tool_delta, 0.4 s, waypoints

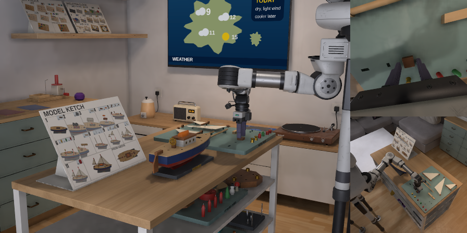R 324 476 1974, 0 100 0, 53 0 85, 40. Base. Camera 521, 0 19 98, 100 0 0

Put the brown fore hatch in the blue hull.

R500499512500500500500 B500500500
